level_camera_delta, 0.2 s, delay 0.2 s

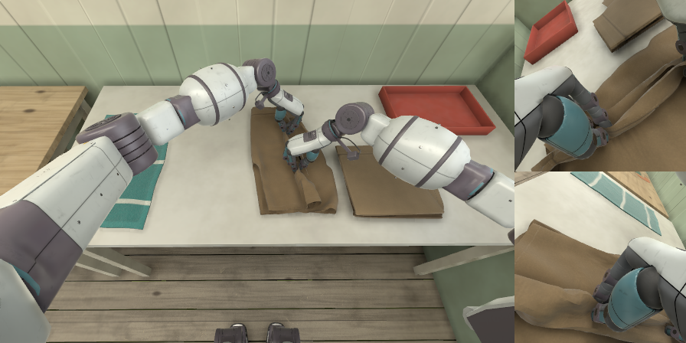R 135 675 447, -3 100 1, -99 -4 10, 0, tips 19 46 154, 30 63 155, 8 64 155. L 110 678 620, -4 100 0, -100 -4 -4, 0, tips 22 -54 151, 33 -68 155, 5 -63 152. Base. Head 0 58. Camera 707, 0 85 53, 100 0 0

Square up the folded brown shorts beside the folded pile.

R503482500500500500500t507539483i499475488m499487493 L502485500500500500501t504472486i495524489m501507497 B500500500 E500499
